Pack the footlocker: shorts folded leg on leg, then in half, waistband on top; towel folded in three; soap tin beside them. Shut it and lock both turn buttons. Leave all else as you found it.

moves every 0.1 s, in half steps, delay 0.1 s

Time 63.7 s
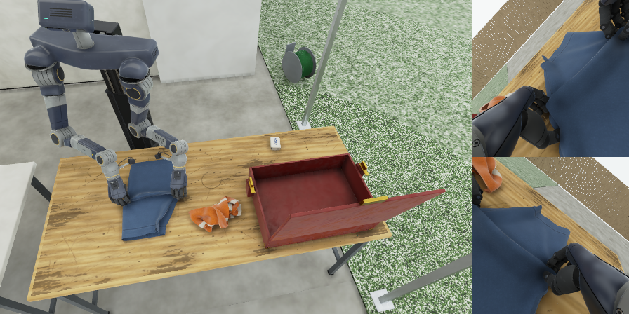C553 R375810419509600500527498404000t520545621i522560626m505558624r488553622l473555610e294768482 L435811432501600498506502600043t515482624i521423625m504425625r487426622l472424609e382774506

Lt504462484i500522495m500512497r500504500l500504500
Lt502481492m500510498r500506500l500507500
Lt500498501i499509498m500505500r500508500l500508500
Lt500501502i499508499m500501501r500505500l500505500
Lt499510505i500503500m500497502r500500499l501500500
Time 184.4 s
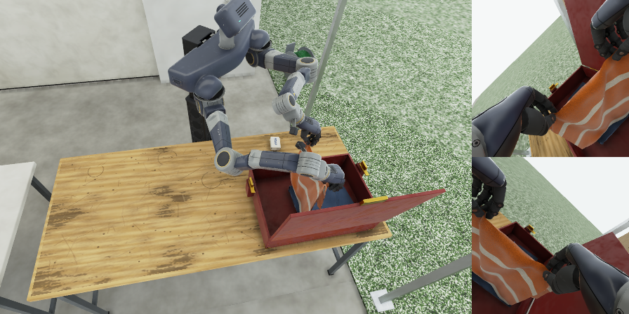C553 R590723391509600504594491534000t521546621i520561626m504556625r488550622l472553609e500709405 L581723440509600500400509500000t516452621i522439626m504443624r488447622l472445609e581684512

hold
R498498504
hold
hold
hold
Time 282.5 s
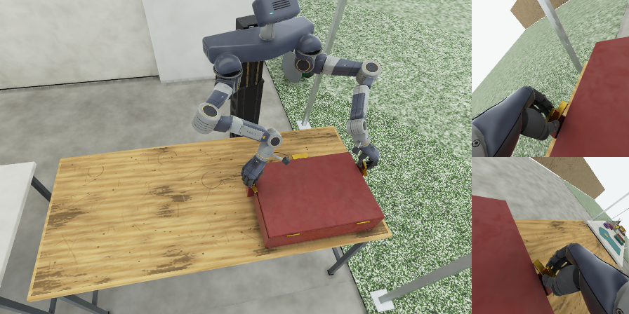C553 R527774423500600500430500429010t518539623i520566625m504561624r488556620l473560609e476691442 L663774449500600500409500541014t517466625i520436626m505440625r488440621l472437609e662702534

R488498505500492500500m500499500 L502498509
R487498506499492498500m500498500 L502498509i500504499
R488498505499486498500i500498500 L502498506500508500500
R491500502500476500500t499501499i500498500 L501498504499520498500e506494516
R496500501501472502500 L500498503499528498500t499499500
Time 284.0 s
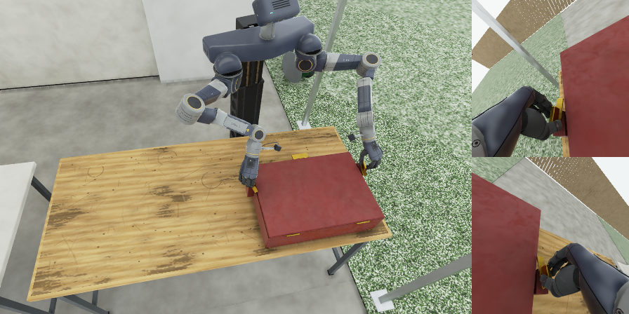C553 R525774424499600500479500402010t522536623i520564626m505557624r487557621l473559609e460686450 L664774451500600500445500584015t522468625i520437626m505440625r488440621l472437609e666700548

R500500500500488500500t492508498 L498498501500512500500t488494497i501506498
Rt492508498i501492498 Lt487494497i501506498
Rt492507498 Lt487493497
R498500501t492506498i501493498m500501501 Lt486493497
Rt491504499i501495499 Lt486492497i502506498
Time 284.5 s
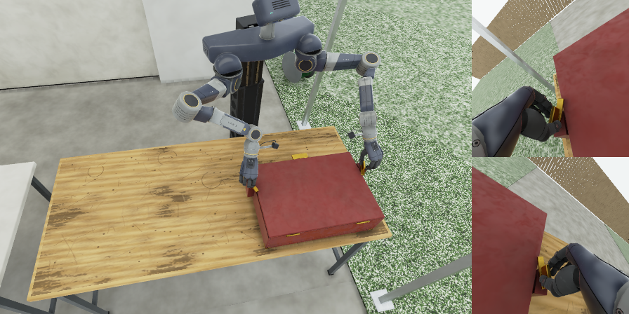C553 R525774424500600500492500400011t522535624i520564626m505558624r487557621l473559609e458686451 L664774450500600500456500590015t520469625i520437626m505440625r488440621l472437609e666700549

Rt491503499m500501501 L501498502
Rt491502499i501496499m500501500 Lt486491497
Rt491501499
Rt492501499i501497499m500501500 Lt486490496i500506498
Rt491503499i501496499
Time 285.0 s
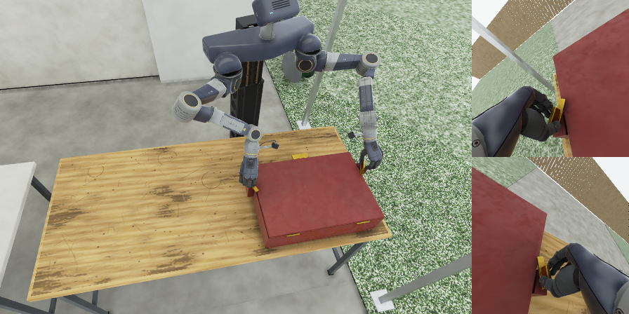C553 R525774424500600500492500400013t522534624i520564626m505559625r487557621l473559609e458685451 L664774450500600500456500590015t518469625i521438625m505440625r488440621l472437609e666700549

Rt491508498i501494499m500499500 Lt486489496
R500500503500496500500t492513495i501491497m500497499 L503498503499504498500i500507499e499490496
R500500503500486500500t492516495i501490497e481516508 L503498503500512500500t486488496e497492503
R503500503500478500500t491512496e469524513 L501498504500522500500t486488495
R503500503499474498500t491510497i501491498 L501498504500528500500
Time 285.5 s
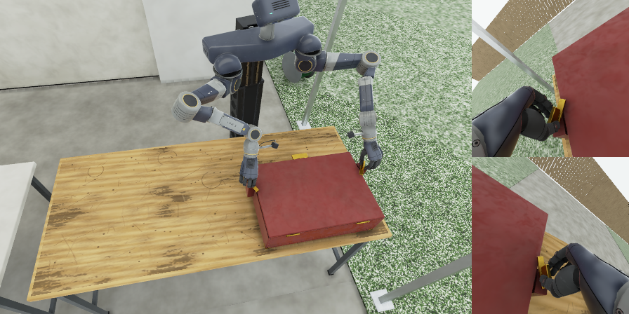C553 R525774424500600500494500400011t522535623i520564626m505558624r487557621l473559609e456687452 L663774450500600500458500591015t517468625i521438626m505440625r488440621l472437609e666699549

R501500504499470498500t490508497i501492498m500501500 L501498504500528500500
R501500504500470500500t490506498i501493498 L503498503499528498500
R501500504500472500500t490504498i501493498m500502501 L503498503499530498500t487489495i501508497
R500500503500472500500t490503499 L504498505502530499500t488488495
R500500503500472500500t490504498e476498518 L504498505502528499500i500508497
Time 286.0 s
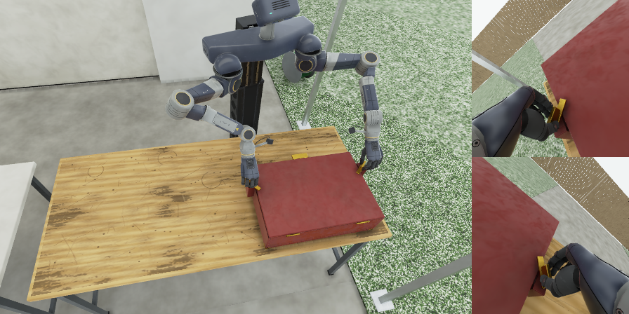C553 R525774424500600500520500402011t522536624i520565626m505558624r487557621l473559609e450687456 L663774451500600499484501599014t516468625i521438626m505440625r488440621l472437609e666702552

R498500504500472500500t490507498i501492498e474508519 L504498505500528500500
R498500504500472500500t490508497m500499499 L505496503499528498500t488488495i500509498
R497500503500472500500t490509497i501491498 L505498503499528498500i500510497
R496500501500472500500t490508497e484494516 L507498502500530500500
R497500500500472500500t489507497e480502517 L507498502500530500500
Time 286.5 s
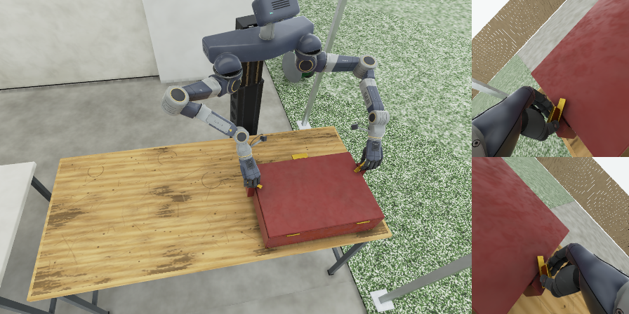C553 R526774425500600500544500410011t522536623i521566626m505558624r487557621l473559609e445686461 L662774451500600500509500600014t516467624i521437626m505440625r488440621l472437609e666708554

R497500500500474500500 L507498502499526498500i500511497
R494500500500482500500 L508496501500516497500
hold
Lt488489494i501512496
R496500498 L508498501499502498500
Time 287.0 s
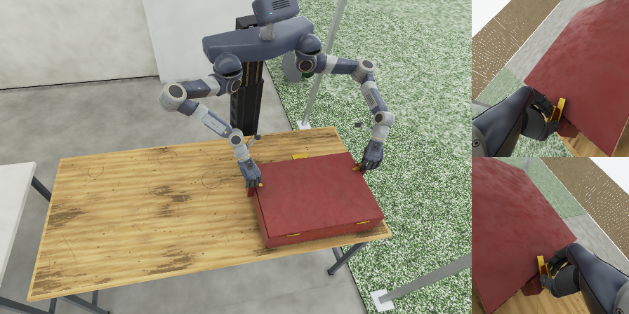C553 R526774425501600500560500420011t522536623i521566626m505558624r487557621l473559609e443684464 L662774451500600500526500597013t517467624i520437626m505440625r488440621l472437609e665712552

Li500512496
hold
Rt488508497i500490497 L507496502t488488495
R500500503500496503500e502502499 L503496503502506499500t495494498i500506498m499501499r500505501l501506500e498494494
R502500506498490501500e499504498 L500496503502510499500t499491498i500507498m499503499e502496493
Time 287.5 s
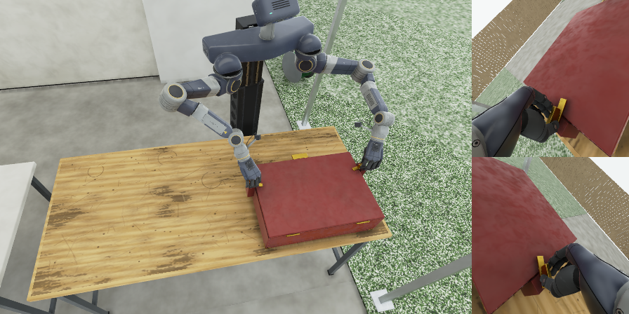C553 R526774425500600500560500420011t522536623i521566626m505558624r487557621l473559609e443684463 L662775451500600500527500596014t516467624i521438626m505440625r488440621l472437609e665713552

R504500507500488500500t489509496i501490497e500504500 L498496504500512500500t500486496i500510497m500504498
R501498507500488500500t490510496i501490497m500499500e497502503 L498496504500512500500t499485495
R501498507500488500500t491511496 L497498503500512500500t497488496i500510497
R501498507500488500500t492513496i500488497 L495496504500512500500t496491497i500509497
R501498507500486500500i500489497e506488498 L495496504500512500500t495493498i500508498m500499501
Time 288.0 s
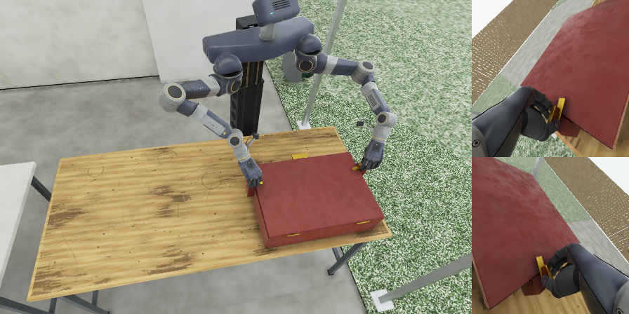C553 R526774426500600500566500425010t519536623i521565626m505557624r487557621l473559609e442685464 L663774451500600500535500594011t519466624i521437626m504444623r488445622l473443609e665713551

R499500508502486499500t493511496 L495498504500514500500t495494498i500508498
R499500508502488499500t493508497i501491498e504496499 L495498504500514500500t494495498i500507498m500498501
R501500507500488500500t494504498i501492498m500501501e500502500 L495498504500512500500t493497499
R501500507t495501499i501493498m500502501 Lt494498499i501506498
Rt496500500i501494499 Lt494497499i501506499
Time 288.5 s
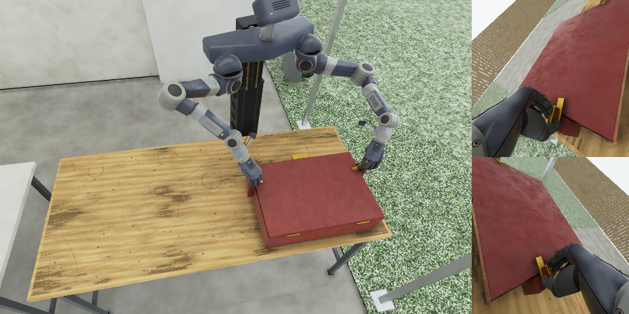C553 R527774426500600500574500433010t517536623i520565626m505558624r487557621l473559609e442684465 L662774451500600499545501589014t519468624i520436626m504442624r488445622l473443609e665715550

Ri501495499m500502501 L497498505t494495498
Rt497503499i501494498m500501500 Lt493492498i501507498m500501500
Rt497503499 Lt493493498
R499500508t498501499i501495499e500506497 L495498507501504502500t493494498
R499500508500498500500t498503499i500494499e499512498 L496498508t494496498i501506498m500499500
R501500510500496500500t498507498i500491498m500499500e497516500 L495498510502504499500t494497499i501506499
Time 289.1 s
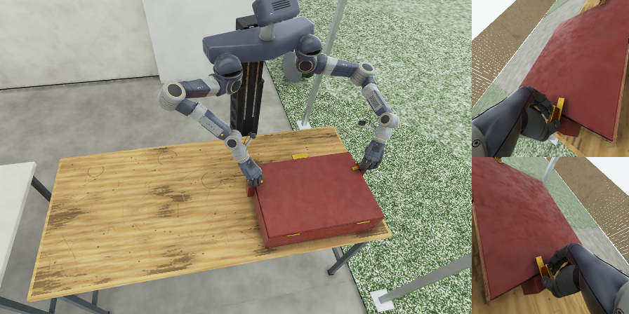C553 R527774426500600500575500433012t517535624i521566626m505560625r487557621l473559609e441684465 L662774451500600500546501589013t518467624i521436626m504443625r488445622l473443609e665715550

Rt499512496i500489497m500498499e497516500 L495498510502506499500
Rt499511496 L495498510t495494498i500508498m500501500
Rt499508497i501490497 L493498511501504502500t495493498i500510498
R501498510t498507498 Lt495495498i501509498
Rt498506498 Lt496497499i501508498
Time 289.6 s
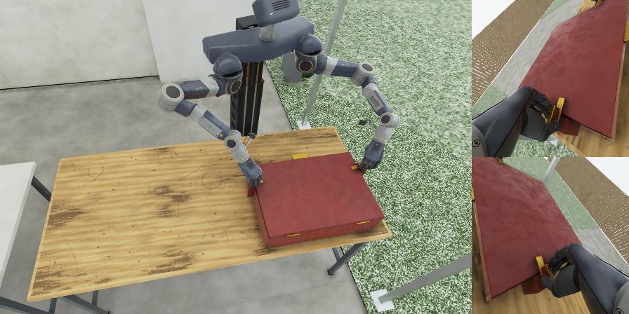C553 R526774426500600499575500434010t518537623i520566626m505558624r487557621l473559609e440687466 L662774452500600500548500588013t516466624i520435626m504442625r488445622l473443609e665715550

Rt499507498 Lt497499499i501507498m500499500
L495500510500502500500t497500500
Li501506498m500498500
Lt498498499i501508498m500499500
R502500512t499505498i500491497 Lt499496499m500501500
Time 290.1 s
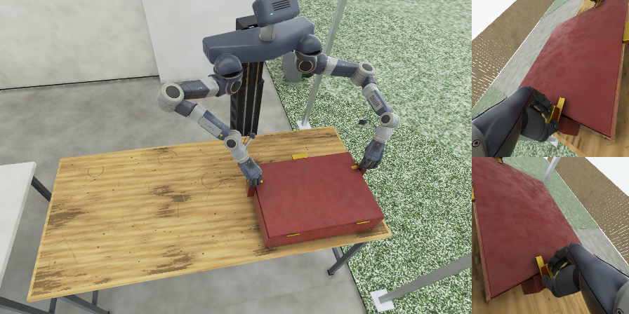C553 R526774426500600499575500434010t518537623i520566626m505558624r487557621l473559609e440687466 L662774452500600499548500588015t516467624i521434626m504441625r488445622l473443609e665715550

R500500513i500491498m500501501 L493498511t499494498i500510497
R500498516 L495498512t499490497i500513496m500502499
Rt499508498i500487497m500499500 L495500512t499492498i500512497
Rt499507498i501488497
Rt499506498 L493498511t498495498i501512497
Rt499503499i501489497m500501500 Lt498496499
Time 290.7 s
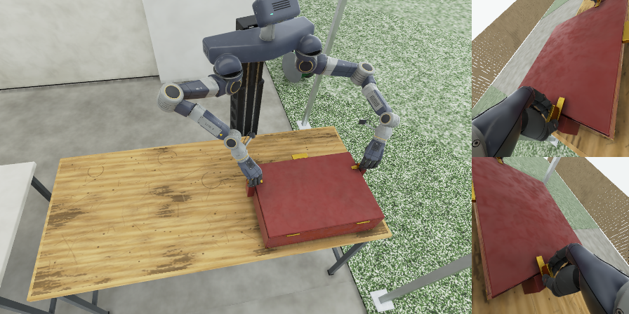C553 R526774427500600499575500434008t518539623i520567626m505558624r487557621l473559609e439687467 L662774452500600499548500588011t516464623i520433626m504443624r488445622l473443609e665715551

Rt499500500i501490498 Lt498498499i501511497m500499501
Rt499499500i501491498
Ri500494499 Lt499499499i501508498
R501500510t500501500i500498500 L494500508t500499500i500503500m500500499
R501500507t500501500i500501500r500501500l500501500 L497498505t500501500i500499500r500499500l500499500
R501500504t500498500i500502500m500502500r500503500l500503500 L497498503t500502500i500498500m500498499r500497500l500497500
R502500499t500500499i501499500m500501500r500501500l500501500 L497500500t500501500i501500500m500499500r500499500l500499500
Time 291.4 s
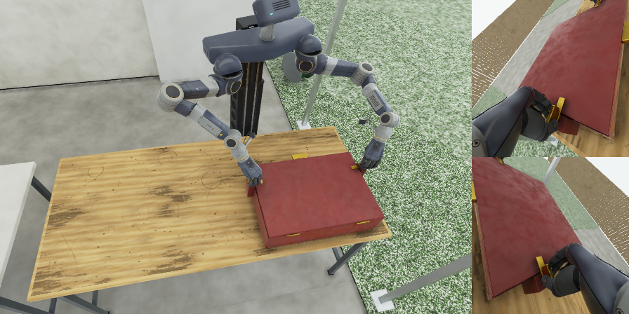C553 R526774427500600499576500434011t518538623i519568627m505558624r487557621l473559609e440687466 L662774453500600499548500588013t516465623i520432627m504442624r488445622l473442609e665715551

R502500496t500499500i500500499m500501500r500501500l500501500 L499500496t500501500i500500499m500498500r500498500l500498500
R502500496500498500500t500493500i500505499m500507500r500507500l500507500 Lt500506500i500495499m500492501r500492500l500492500
R500498497t498487501i501508499m500510501r500513500l500509500 L500500497t500510501i501494499m500489501r500491500l500488500
Rt497485501i501504500m500509501r500511500l500509500 Lt499510501i501498500r500490500l500488500
Rt498492501i501498500l500507500 Lt500506501i501502500m500495501r500492500
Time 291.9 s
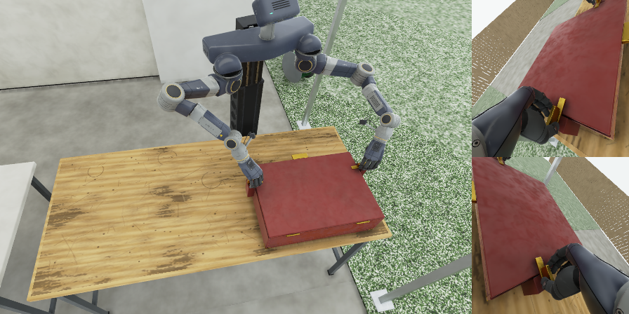C553 R527774426500600500576500435024t518530623i520574626m504566624r487565621l473566609e441686465 L662774452500600500549500587026t515472624i520427626m504434624r488437622l473433609e665715549

Lt500502500
R498498501t499499500i500499500m500503500r500503500l500504500 L498496501t500502500i500500499m500497501r500496500l500498500
R498486501 L500484503
R498472501t499498500i500502500m500503500r501503500l500503500e495492507 L500470503t500503500i500498500m500497500r500497500l500497500e504480499
R500464503e489504512 L500464503
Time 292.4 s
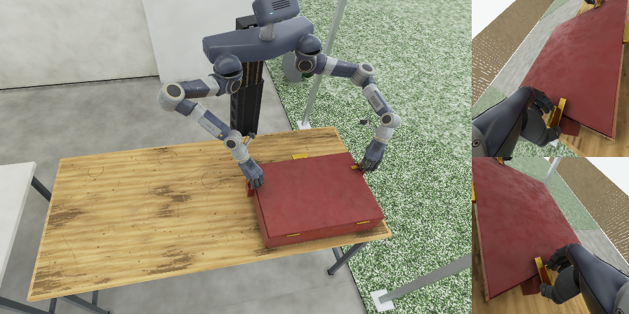C553 R527773426500600500576500435035t515522624i521572626m504571625r487572621l473574609e441685466 L662774452500600500549500587035t515478624i521428625m504428625r488428622l473426609e665715549

R498464504t500496500i500503500m500504500r500504500l500504500e489508512 L498464504t500504500i500496500m500496500r500496500l500496500
R497464505500504500500t500495500i500504500m500505500r500504500l500504500e488502513 L497464505500494500500t500505500i500496500m500496500r500496500l500496500
R495462510500506500500t500496500m500503500e489498515 L499462508500488500500t500504500
R492462515500508500500t500494500i500506500m500505500r500505500l500506500e487492519 L500462516500484500500t500506500i500495500m500494500r500494500l500494500
R488464520500508500500t500496500i500503500m500503500r500503500l500504500e485494523 L498462523500484500500t500503500i500497500m500497500r500496500l500497500
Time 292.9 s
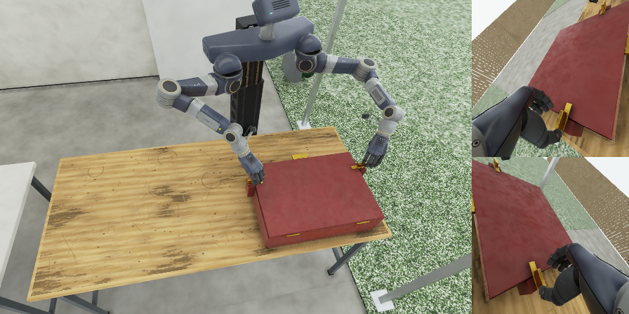C553 R526763427500600500575500433046t515517624i521577626m504577625r488578621l473580609e437685470 L662763452500600500545500589046t515484624i521423625m504423625r488422622l473420609e666708551

R485466523500508500500t500493500i500507500m500507500r500507500l500507500e482498525 L499466527500486500500t500507500i500493500m500493500r500493500l500493500
R482470525500508500500t500497500i500503500m500503500r500503500l500502500e479504528 L499470530500484500500t500503500i500497500m500497500r500497500l500497500
R480476530500508500500t500491500i500509500m500509500r500509500l500507498 L499474533500480500500t500510500i500491500m500491500r500491500l500492498
R477480532500510500500t500497500i500503500m500503500r500503500l500502499e477502535 L497478537500478500500t500503500i500497500m500497500r500497500l500498500
R473480539500510500500t500490500i500510500m500510500r500510500l499509497e475500545 L496480545500476500500t500510500i500490500m500490500r500491500l500492497
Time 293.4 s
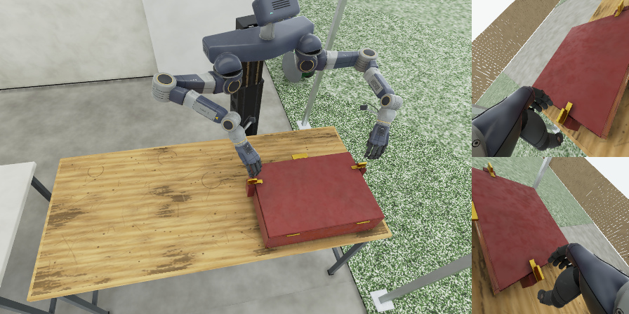C553 R522754433500600500569500428061t515509624i521585626m504585625r488585622l473587609e432684478 L662755459500600500530500595061t515491624i521415625m504415625r488414622l472412609e666701561

R465482545502510499500t500496500i500503500m500504500r500504500l500501500e474496559 L494482552500474500500t500503500i500496500m500497500r500497500l500498499
R460484552501510502500t500489500i500510499m500511500r500511500l500506498e469514565 L495484559500474500500t500511500i500489500m500490500r500490500l500492496
R459486553501510502500t500496500i500504499m500504500r500504500e470522573 L493486560500478500500t500504500i500496500m500496500r500496500l500496499
R468492540500506500500t501489499i500509499m500511500r500511500l500510495 L495490546501484502500t501511499i500492500m500489500r500489500l500491496
R479496525500504500500t501491499i500507500m500509500r500509500l499508496 L498496528501490502500t501509498i500492498m500490499r500491500l500493497
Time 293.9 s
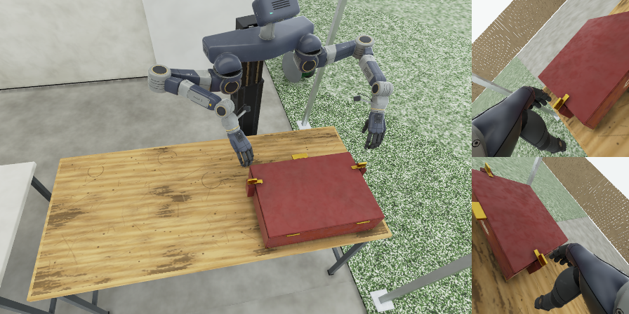C553 R513750445500600500562500421085t514497624i521597625m504597625r487598622l472596607e424686496 L661750473501600500507500600086t515503625i521402626m504403626r488403622l472402606e663693577

R487498516 L499498517500494500500m500492500r500492499
R487500516500502500500i500503499 L497500518500494500500t500503499m500497500
R487498519500502500500e493510529 L497498521500494500500i500499500
R487496522e488582520 L497496524500494500500
R486496520500502500500i500501500e490658516 L498496523500492500500
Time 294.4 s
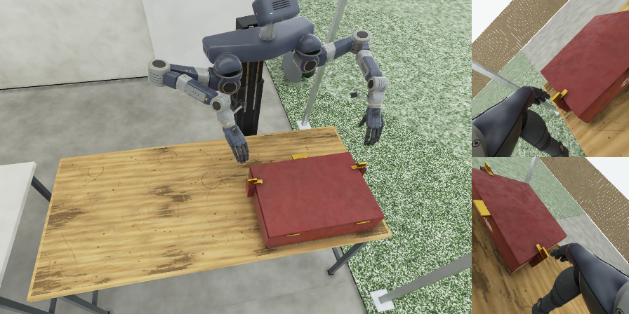C553 R509749451500600500560500420096t516488623i521605624m504606625r487607622l472604602e422688506 L661750479500600500499500600096t515512623i521394624m504394625r488393621l472397603e661691583

R485498513500504500500e503650510 L496498517
Re507574499 L498500507500498500500
R498500501
hold
hold
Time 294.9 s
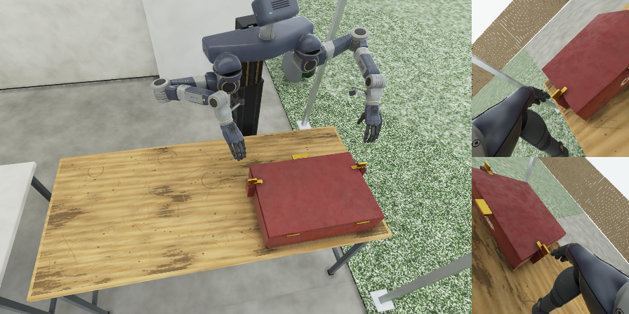C553 R506749453500600500558500419096t516488623i521606624m504606625r487607622l472604602e422714508 L661749483500600500495500600096t515512623i521394624m504394626r488393621l472397603e660690586

L497498503
hold
hold
R498500501
hold
